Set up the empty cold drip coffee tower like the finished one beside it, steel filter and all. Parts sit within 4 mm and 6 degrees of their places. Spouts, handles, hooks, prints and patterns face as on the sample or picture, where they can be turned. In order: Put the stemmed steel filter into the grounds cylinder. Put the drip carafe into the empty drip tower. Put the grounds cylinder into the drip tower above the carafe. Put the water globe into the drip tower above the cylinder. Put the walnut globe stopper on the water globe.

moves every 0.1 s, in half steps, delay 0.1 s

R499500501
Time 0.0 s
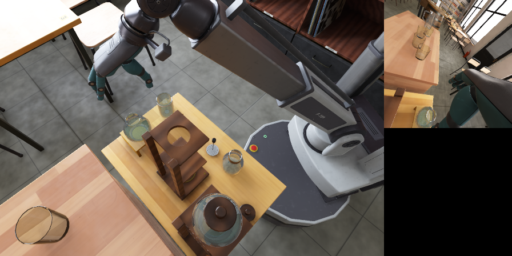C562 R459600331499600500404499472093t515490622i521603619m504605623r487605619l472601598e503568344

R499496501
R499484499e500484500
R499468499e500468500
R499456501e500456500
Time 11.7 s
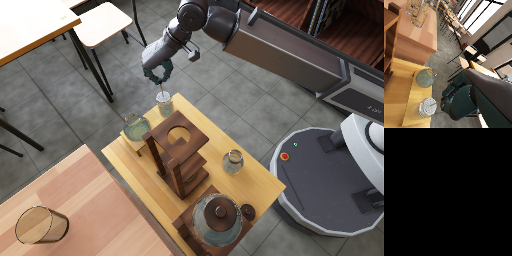C562 R472632365500600504402501481006t515537622i523559622m506558623r492530571l483531564e521592368

R503508500501500499500
R501516499
R500528500
R500546500
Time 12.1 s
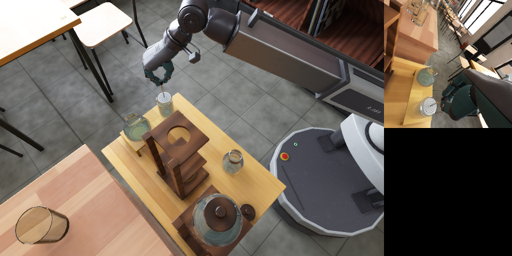C562 R473634365501600504402501481006t515537622i523559622m506558623r492530571l483531564e521594368

R500560500
R499564499
R500560500
R500546500
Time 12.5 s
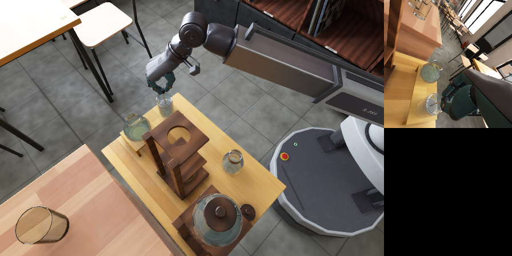C562 R472648365501600504402501481006t515537622i523559622m506558623r492530571l483531564e522607368

R500526500
R499512499
hold
R500500500
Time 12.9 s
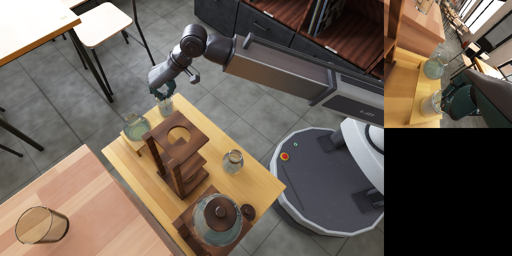C562 R472653365501600504402501481006t515537622i523559622m506558623r492530571l483531564e522610368

hold
Rt500504499i500499500m500497499
Rt500501500m500499500
R499502499t500499500i500501500m500501500r500501500
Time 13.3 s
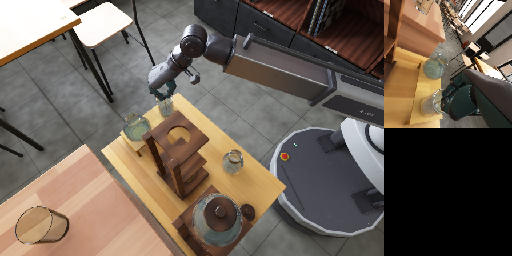C562 R473653365501600504402501481007t515537622i524559622m506558623r492530571l483531564e522610368

Rr500501500
R500498500t500499500i500501500m500501500r500499500
R500478500i500501500m500501500r500499500
R500458500t500497500i500503500m500504500
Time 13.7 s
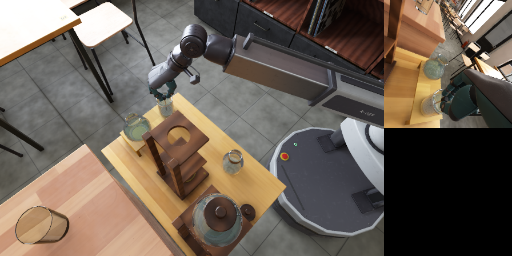C562 R473651365501600504402501481010t515535622i524560622m506559623r492529572l483531564e522609368

R507458495496500499500t500492500i500508501m500509500r500501501l500500502
R515470489491500498500t500489500i500513501m500511500r499501503
R524488482486500498500t500488500i500515501m500511500l500500502
R533504475479498497500t500489499i500515500m500511499r499501503l500501502
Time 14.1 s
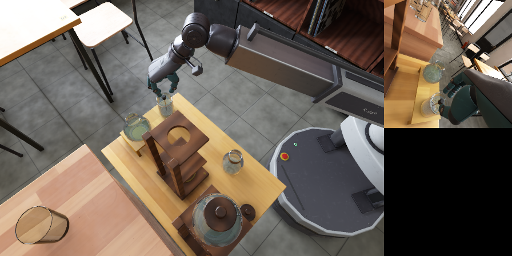C562 R475645363501600500402501480028t515526622i524571623m506569623r492530574l482531565e523603368

R546518469471498493500t500489500i500513500m500511500r500501503l500501502
R553530464467498492500t500489500i500512500m500511500l500501502
R557538463464498492500t500488500i500511499m500511500l500500504
R558540466464498492500t500489500i500511498m500511500
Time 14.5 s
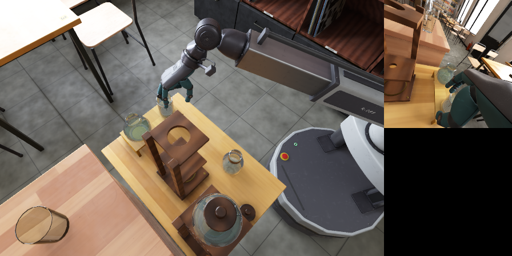C562 R486650355506597478402501479058t515513622i524588623m506583623r491531577l482532568e531608370

R558544466464498492500t500489500i500510498m500511500l500500502
R558548466465496491500t500489500i500510497m500511500
R559548467465496491500t500489500i500507498m500511500
R558548468463498491500t500491500
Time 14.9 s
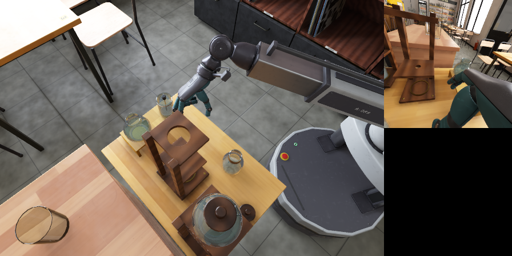C562 R499659347512588453403500476085t515498622i524601620m506597623r491531578l482532570e541621373

R556548467464498489500
R556548467465498491500
R558550466465498491500
R558550466465496491500
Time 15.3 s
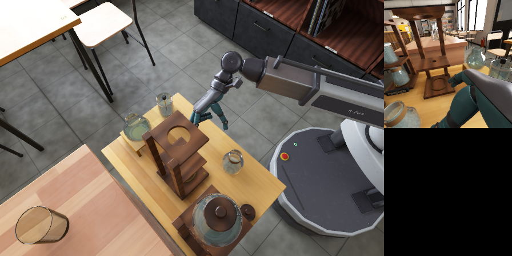C562 R512669339518571431403500475093t515491622i524603619m506603623r491531578l482532570e552638375

R555548466467496489500i500499501
R551544470468498490500
R540536476475498491500
R527524484484498494500
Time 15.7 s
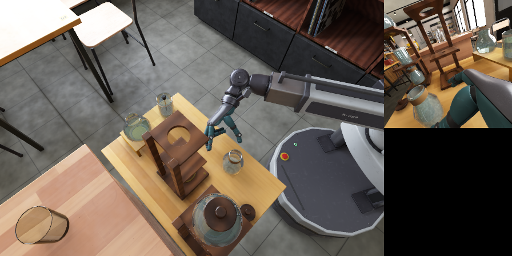C562 R524679331523550417404500473093t515491622i524602620m506603623r491531578l482532570e562655374

R512512492
hold
R499500499500500500500
hold
R500502497t500501500i500498501m500499500
R502506486t500504500i500496502m500496500
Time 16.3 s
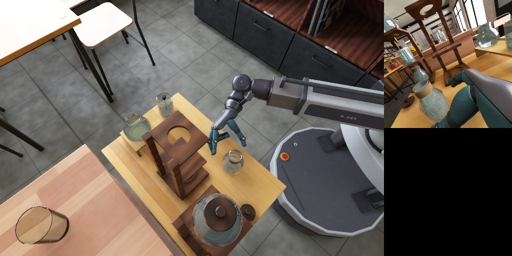C562 R527681329525545414404500472093t515491622i524602620m506603623r491531578l482532570e565660374

R506510473
R509512463t500504500i500495502m500496500
R510512458t500503500i500497501m500496500
R508510464t500503500
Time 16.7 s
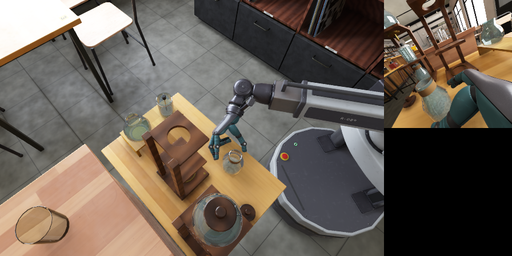C562 R529683324525545414404500472087t515495622i524597621m506599623r491531578l482532570e566662369

R506508473t500501500i500499500m500499500
Rt500506501i500496501m500497500r500499498l501500499
R500502497t500501500i500501500m500499500r499500500l500500501
Rr499500500
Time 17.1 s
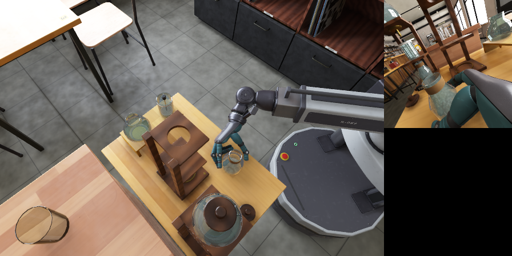C562 R530684318525545414404500472081t515499623i524594622m506596623r491531578l482532570e568663364

Rt500499499m500501500r500501500
Ri500498501m500499500
Rt500503500i500494502m500495500r500500499
Rt500506500i500491501m500492500
Rt500509500i500490501m500490500
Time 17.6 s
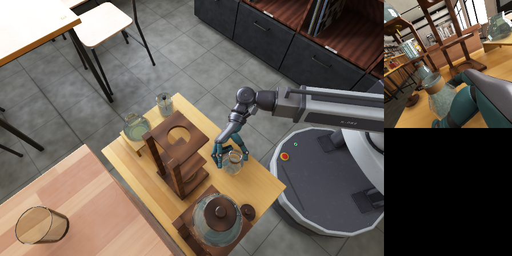C562 R530684318525545414404500472078t515500622i524593622m506593623r491532578l482532571e568663364

Rt500511500i500495500m500495500
Rt499500500i500499500m500495500
Rt500504500i500496500m500498499l501500500
Rt500511500i499491501m500494499r501499496l501500497
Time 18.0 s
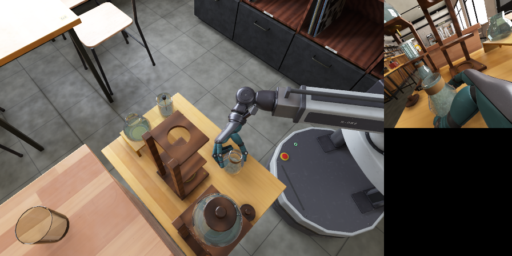C562 R530684318525545414404500472066t515505622i524587623m506586623r491532578l481532571e568663364

Rt501519499i499489501m500492499l502499496
R499490499r500499496
R499480499t501521498i500488500m500490499r500499496l502500496
R500474500m500491499r500499496l502500496
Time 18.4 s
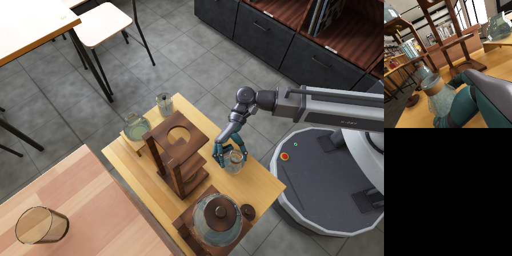C562 R530683318525545414404500472064t515505622i523585623m506584623r492531575l483531567e568662364

R499472501r500499496l501500496
R497482500r500499496l501499496
hold
Rr500499496l500500497
